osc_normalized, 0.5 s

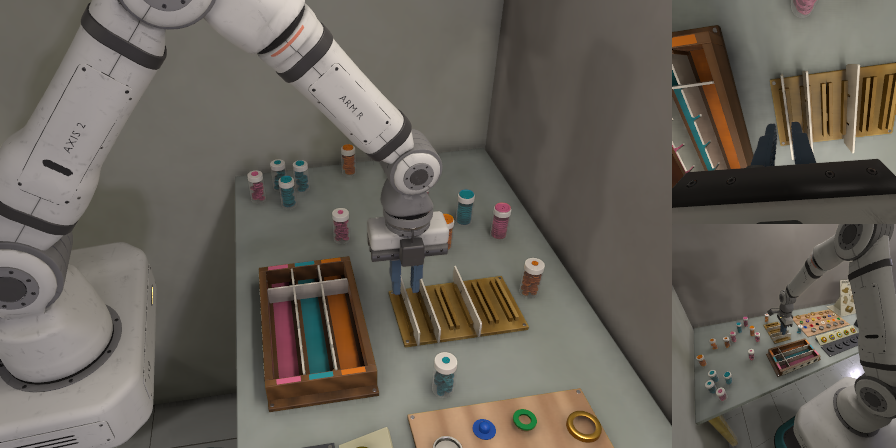R 567 3 68, 0 0 -100, 99 -12 0, 18. Base. Camera 347 -622 704, 14 78 -61, 97 -22 -5

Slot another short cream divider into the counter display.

[0.017, -0.006, -0.017, -0.004, -0.012, 0.041, 0.67, 0.000, 0.000, 0.000]
